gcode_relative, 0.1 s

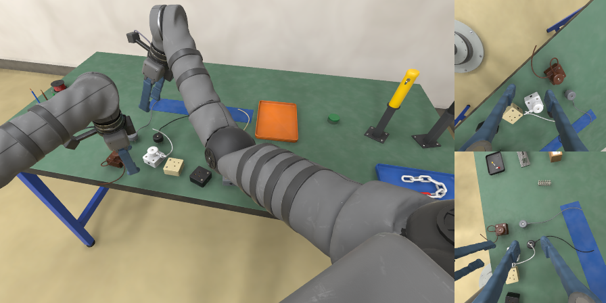R 757 -150 169, 30 30 -90, 67 -74 -2, 48. L 639 -31 84, 21 -4 -98, 98 -4 21, 67. Camera 90 -40 607, 60 -34 -72, -50 -87 0

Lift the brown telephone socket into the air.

T2 G91 G1 X2.8 Y0.9 Z-0.1 A3.1 B-0.3 C-3.1 S66.5
